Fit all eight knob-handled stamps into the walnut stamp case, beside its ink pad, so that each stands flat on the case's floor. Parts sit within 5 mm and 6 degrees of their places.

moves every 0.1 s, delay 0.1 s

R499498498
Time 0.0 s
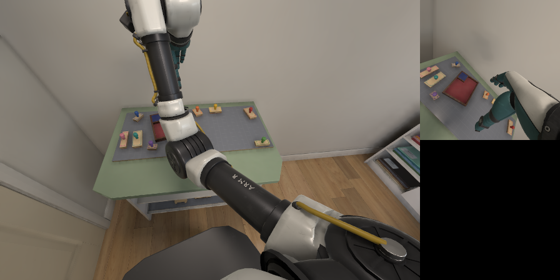C551 R474566369500600500463500593096t515488623i521606624m504606625r487607622l472604602e490580303

Rm500498500
Ri498500500m500481499r500489501l500498501
Ri496500500m500456485r500458494l502476507
Ri495500500m502444462r502436467l506446496
Rm502457456r503448447l507438468
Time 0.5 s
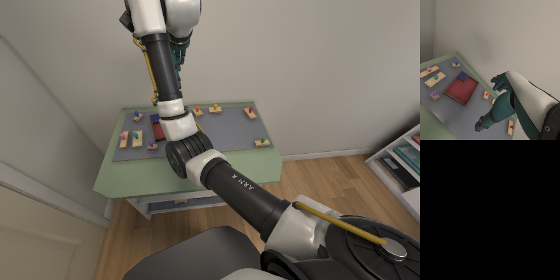C551 R474566369500600500463500593081t515488623i518606624m504563611r488564615l474579609e490580303

Ri498500500m502481468r502477454l504461454
Rr501496475l502488462
Rm500499494r500500493l500501483
R500499499m500500495r500500498
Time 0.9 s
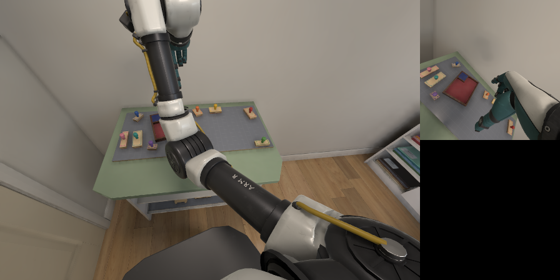C551 R474566369500600500463500593072t515488623i516605624m506544578r490540568l478539562e490580303

R500500499r500500498
Rl501500499e502499497
Re502496495
R499497498e502495494
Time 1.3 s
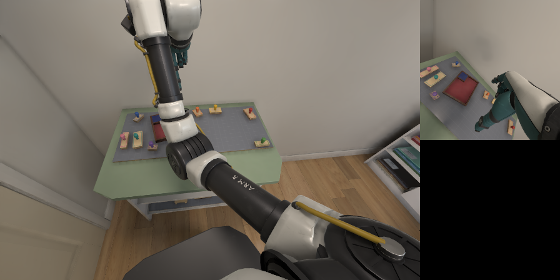C550 R473568370500600500463500593072t515488623i516605624m506544574r490540566l479539560e490582302

R499499498e502497495
hold
hold
hold
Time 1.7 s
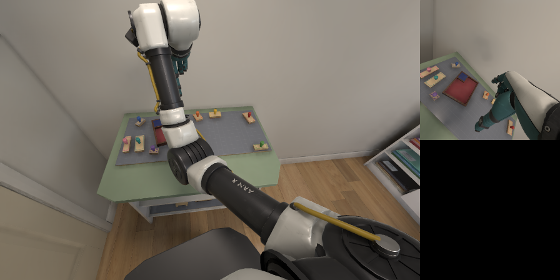C550 R473571371500600500463500593072t515488623i516605624m506544574r490540566l479539560e490584302

hold
hold
hold
B503504502
B509514506
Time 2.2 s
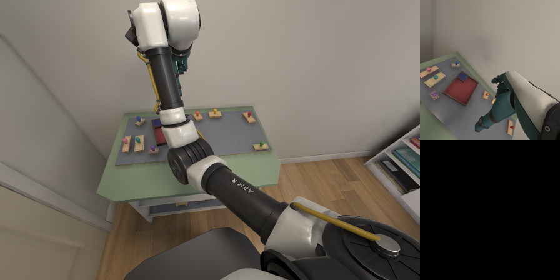C550 R473571371500600500463500593072t515488623i516605624m506544574r490540566l479539560e490584302

B516526511
B523537515
B528545519
B531550521
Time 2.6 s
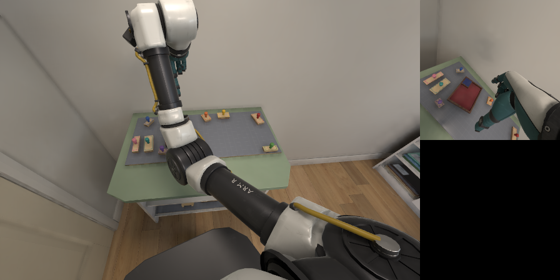C550 R471571371500600500463500593072t515488623i516605624m506544574r490540566l479539560e484584302

B530550520
B528546519
B524539517
B519530513
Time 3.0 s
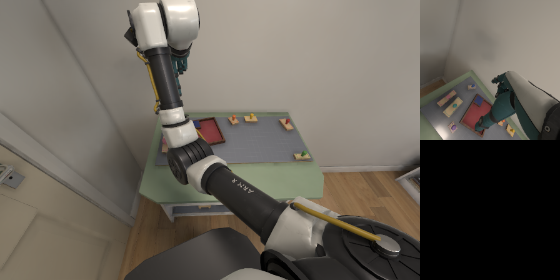C550 R473571371500600500463500593072t515488623i516605624m506544574r490540566l479539560e489584302

B511518507
hold
hold
hold
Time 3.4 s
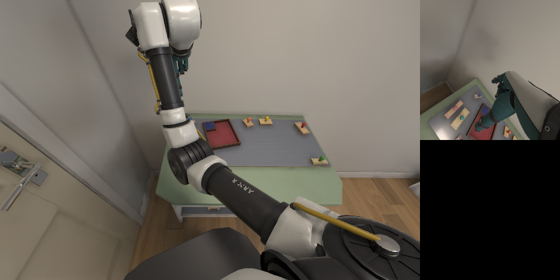C550 R474571371500600500463500593072t515488623i516605624m506544574r490540566l479539560e493584302

hold
R495500500
hold
hold
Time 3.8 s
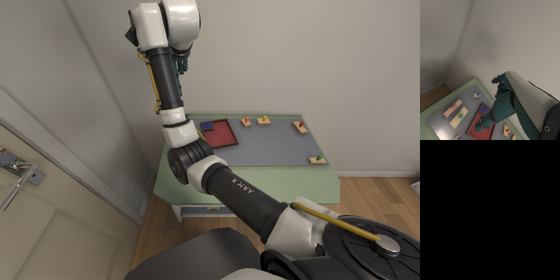C550 R473571371500600500463500593072t515488623i516605624m506544574r490540566l479539560e490584302

hold
hold
hold
R506501500t500508501i499493501
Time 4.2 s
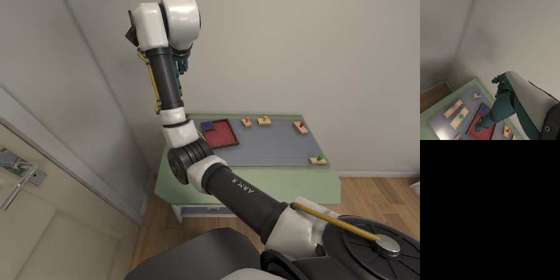C550 R473571371500600500463500593072t515488623i516605624m506544574r490540566l479539560e490584302

R514503503t500512501i499489501
R525507508t500514501i500487501
R535510513501500499500t500512500i500487500
R545514520501501497500t500513500i500487500
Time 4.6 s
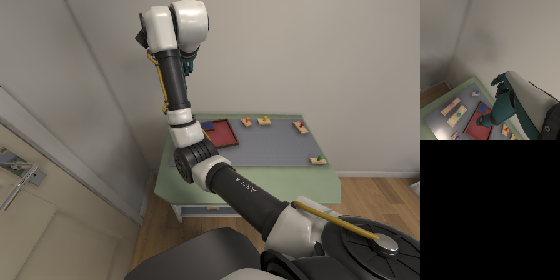C550 R481574374500600500463500593053t515501624i515593625m506544574r490540566l479539560e499588306

R550515526502501494500t500513500i500487500
R552516530503501492500t500513500i500487500
R551517532504502492500t500511500i500489500
R551516533504502491500t500508500i500495500
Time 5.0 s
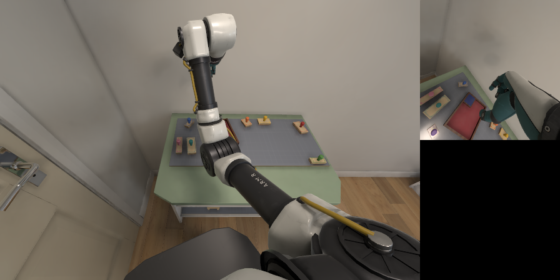C550 R503581386509600503464501593029t515516624i515577625m506544574r490540566l479539560e516592313

R551516534503501491500t500501500i500496500
R550516534504501491500t500502500
R552517533504502491500i500496500
R554518529504502491500t501511498i501489498m500500498r500501498l500500498
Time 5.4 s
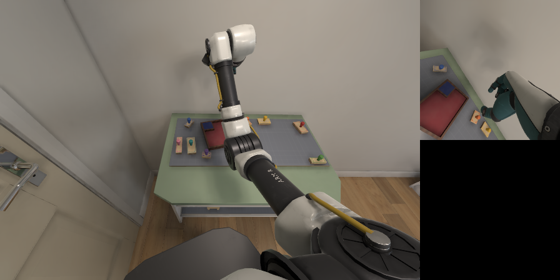C550 R526589401522597507466501594022t515520624i515572625m506544574r490540566l479539560e531592317

R556517525504502491500t500503499i500497499m501500500r500501500l500500499
R557518519504501491500t500499500i500502500m500500501r500500501
R560518515504501492500i499506501m500500501r500500501l500500501
R561518509503501494500
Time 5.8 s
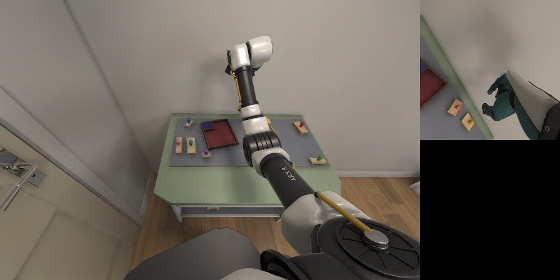C550 R551598412535593511468501595017t515524624i516569625m506543574r490540566l479539559e546593317

R563517504502501497500
R562518498
R563517493
R562516488
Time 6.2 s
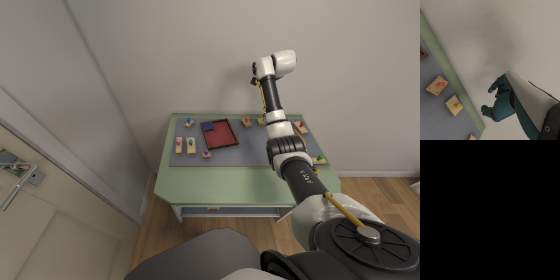C550 R579607413538592512470501595020t515522624i515571625m506543574r490540566l479539560e565593312

R562516485
R561517484
R560518484
R554519485
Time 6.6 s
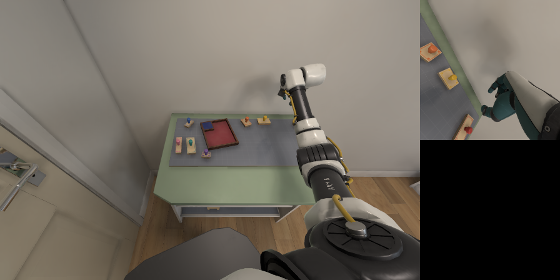C550 R606615408539591512469500595020t515522624i515571625m506543574r490540566l479539560e584591303

R547519486
R536518489
R527516491
R516514494
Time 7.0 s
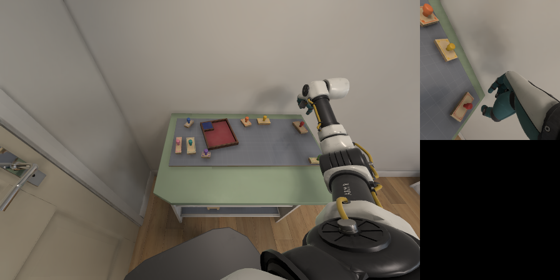C550 R624624403538592512469500595020t515522624i515571625m506543574r490540566l479539560e591589299

R508511496
R502505497
hold
R499497498
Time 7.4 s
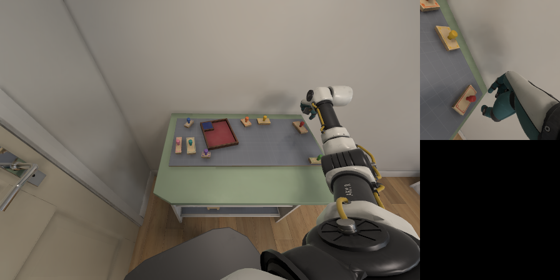C550 R628628402538592512469500595020t515522624i515571625m506543574r490540566l479539560e591589298

hold
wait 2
R498497498
R498496497
R498496497
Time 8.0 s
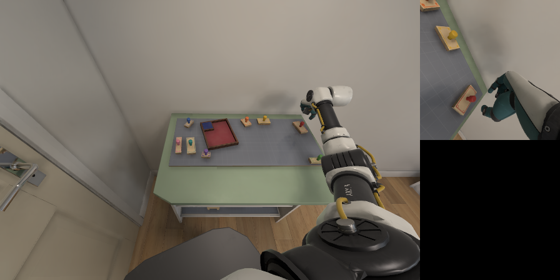C550 R628628402538591512470500595020t515522624i515571625m506543574r490540566l479539560e592589298

hold
hold
R499500498500501500500
R500502498500503502500
R500503498500506504500
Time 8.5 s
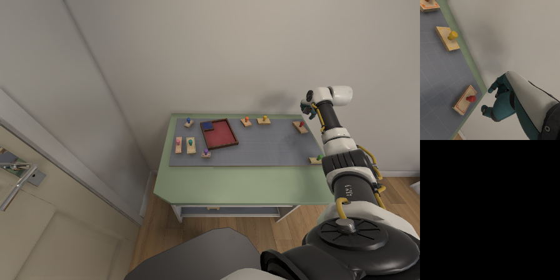C550 R628628402538592512471500596020t515522624i515571625m506543574r490540566l479539560e591589299

R500504498499508506500
R500506498499510507500
R500507499499511508500
R500507499499510508500
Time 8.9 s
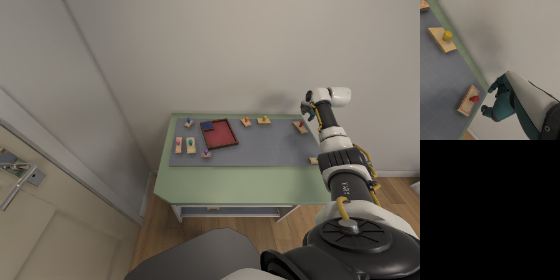C550 R628632402530595506483499599020t515522624i515571625m506543574r490540566l479539560e588589302

R500505498499509506500
R500505498499507505500
R500505498499505503500
R499505498500503502500
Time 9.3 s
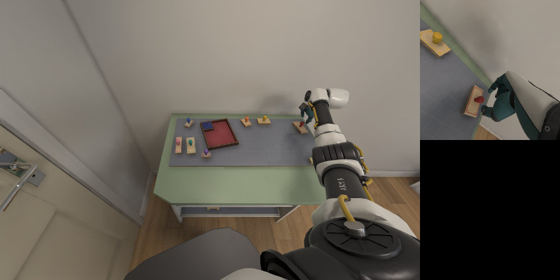C550 R628635402522598501495500600020t515522624i515571625m506543574r490540566l479539560e585587306

R498505497
hold
hold
hold
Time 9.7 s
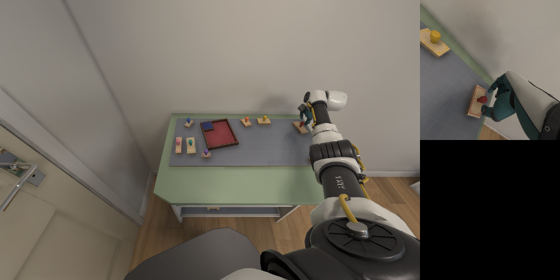C550 R628638402521598501497500600020t515522624i515571625m506543574r490540566l479539560e584587306

hold
hold
hold
R499497496
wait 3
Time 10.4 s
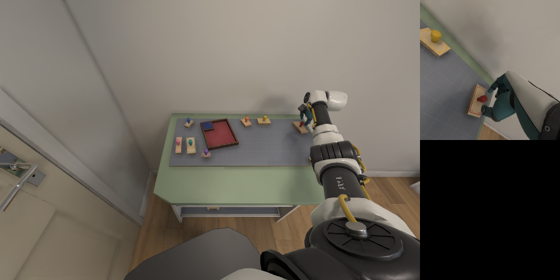C550 R628638401521598501497500600020t515522624i515571625m506543574r490540566l479539560e585588305

R499500498t500505500i500496500
R499503498
R498505498i500496500
R498506497t500504500i500496500
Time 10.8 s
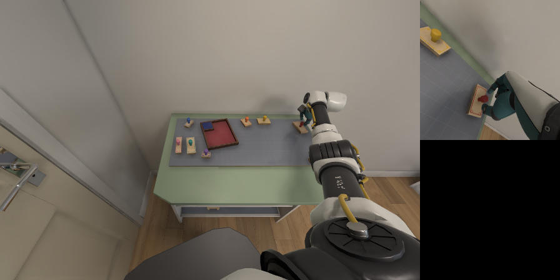C550 R628640402521598501497500600014t515527624i515568625m506543574r490540566l479539560e584587306

R499505497t500503500i500496500
R500503497t500503500i500496500
Rt499504500i500496500
Ri500496500
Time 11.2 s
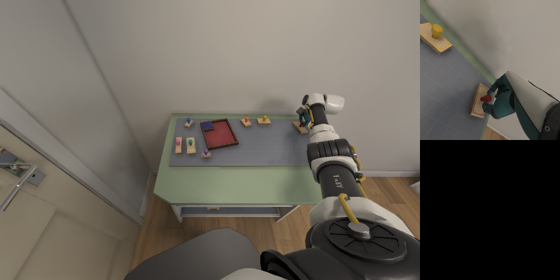C550 R628642402521598501497500600008t515530624i515563625m506543574r490540566l479539560e582587307

R498497497t499504500i500495500
Rt501500500i500499500
Rt501504499i501495499m500500499r500500499l500500499
R498496497t501508497i501493497m500500497r500500497l501500497
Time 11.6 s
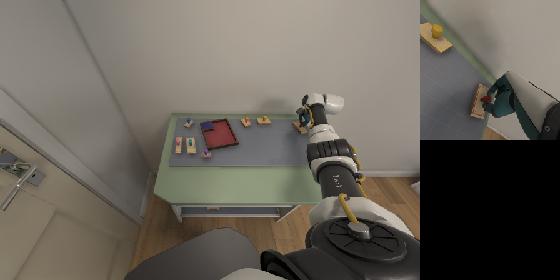C550 R628642402521598501497500600007t515531624i515561626m506543574r490541566l478539560e583587307

R496491496t501508498
R492486495t500509498i501492498m500500497r500500497
R482483493m500500497r500500497l500500498
R470482492m500500497l500500498
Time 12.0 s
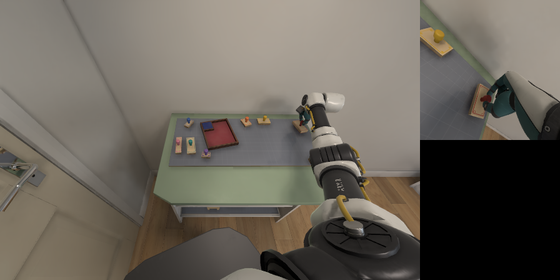C550 R624638401521598501497500600005t515532624i515561626m506544570r490540562l479539556e586591301

R456484489t501508498m500500497r500500497l500500498
R445486487500499500500m500500497r500500497l501501498
R438490485
R436492485m500500497r500501498l500501498
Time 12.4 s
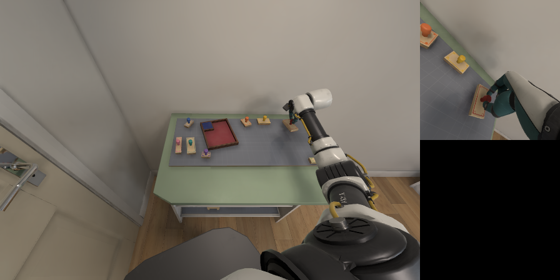C550 R603633396521598501496500600005t515532624i515561626m506544567r490540559l479540554e590598292

R436494486
R436495486
R435496486m500501498r499501499l500501499
R436497486500499500500
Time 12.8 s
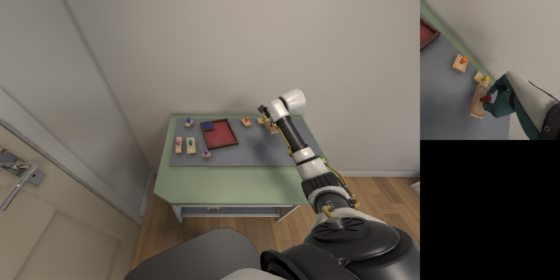C550 R576631390521598501496499600005t515532624i515561626m507544564r490541558l478541552e579610291

R435498486
R436498486r500501499
R437498486
R437499486499499500500
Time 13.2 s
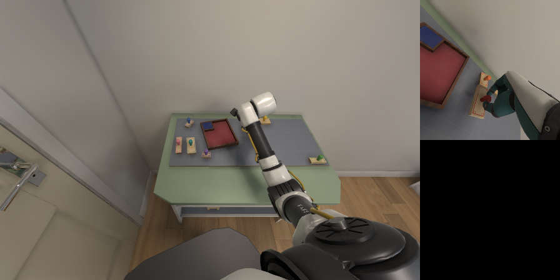C550 R548631385521598502495499600006t515532624i515561626m507545563r490542557l478542552e554620291

R437500486
R438500486
R444501487
R451501488
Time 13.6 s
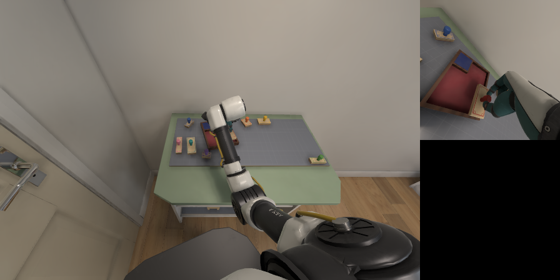C550 R522632380521598501495500600006t515532624i515561626m507545563r490542557l478542552e528622287

R459502490
R468503492
R478503495
R486503496
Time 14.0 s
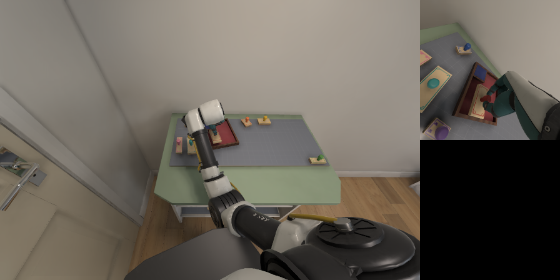C550 R508634377521598501495500600006t515532624i515561626m507545563r490542557l478542552e515621283

R493501498
R497500498
hold
hold
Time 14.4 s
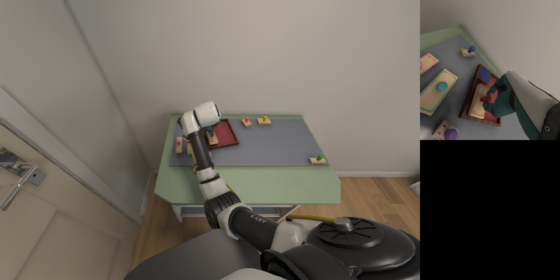C550 R506635376521598501495500600006t515532624i515561626m507545563r490542557l478542552e513621282

hold
hold
R500499500
R501499501
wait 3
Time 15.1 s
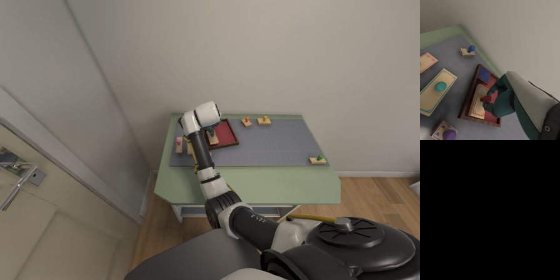C550 R507635377521598501495500600006t515532624i515561626m507545563r490542557l478542552e514621282

R499498498501499500500
R499499498502499500500
R500500498503499500500
R500501499
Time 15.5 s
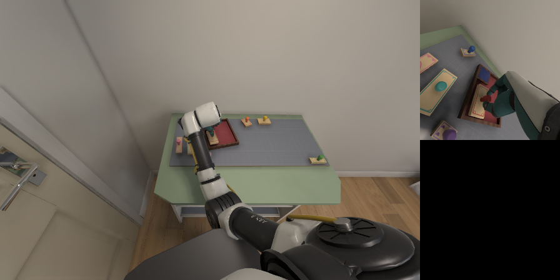C550 R507635377521598502494499600006t515532624i515561626m507545563r490542557l478542552e514621282

R500502499
R499503499
R499504499
R499503498
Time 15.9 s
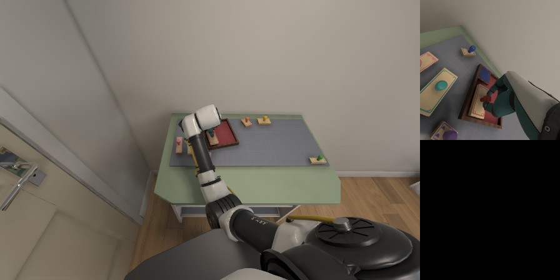C550 R507637377521598504493497600006t515532624i515561626m507545563r490542557l478542552e514622280

R499503497
R498503497
R499503497
R499503498
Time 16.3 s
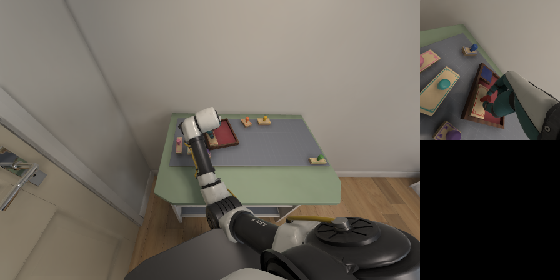C550 R506639376521598504493497600006t515532624i515561626m507545563r490542557l478542552e514623279

R499502499
R499501499
hold
R500499498
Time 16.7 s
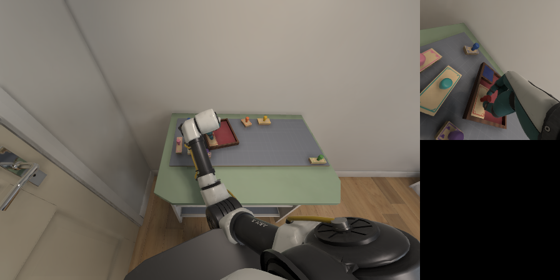C550 R506640376521598504493497600006t515532624i515561626m507545563r490542557l478542552e514623279

R499498499
hold
hold
hold
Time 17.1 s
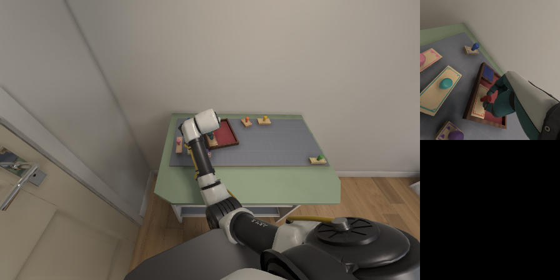C550 R506640376521598504493497600006t515532624i516561626m507545563r490542557l478542552e514623279

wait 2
R500498498t501504499i501496499
R500497498t500501500i500499500
Rt500498500i500502500
R499495499t500496500i499504500
R500492499t500489499i499511499m500500502r500500502l500499502
R501487500500499501500t500491500m500499505r500497503l500498503
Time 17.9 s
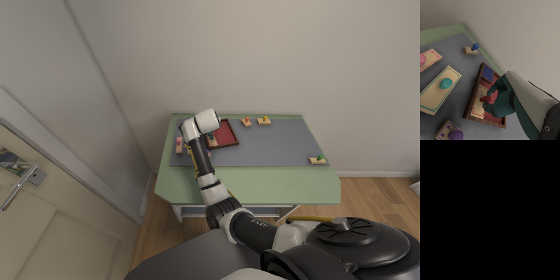C550 R506639376521598504493497600012t515528624i515566626m507545564r490542557l478541552e514623279

R507479504499497501500t500494500i500506499m500499504r500498506l500499502
R515472510499495502500i500501500m500499507r500500504l501498503
R529477520498490504500m500500506r500500503l501498503
R542487528497486505500m500500506r500500502l501498503
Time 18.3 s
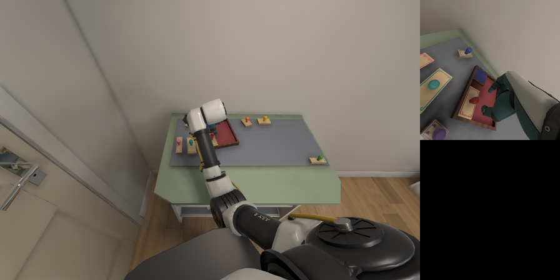C550 R513630381517598504485499599021t515522624i515572625m507543571r490541563l479539556e523621288

R550493533497484506500m500500502r500499503l500500502
R553496536497484507500m500500501r500500502
R552498535497484507500r500500502l500500501
R550499534498484507500l500500502
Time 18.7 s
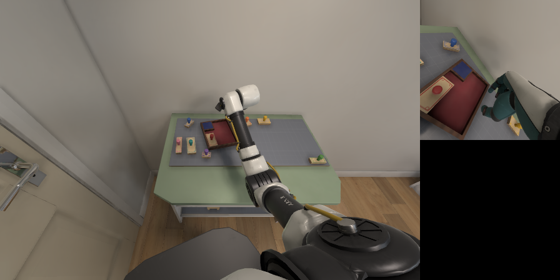C550 R534629396508600502462502592021t515522624i515572625m507543573r490540565l478539558e550612301

R545501531498485506500
R540504527499488505500
R531507521500492503500
R523509516500496502500l501501500
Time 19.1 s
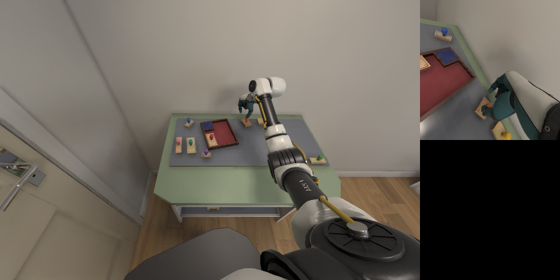C550 R551632408500600500446500584021t515522624i515572625m507543574r490540566l478538560e560598311

R513509509500498501500
R506508503
R502504499
hold
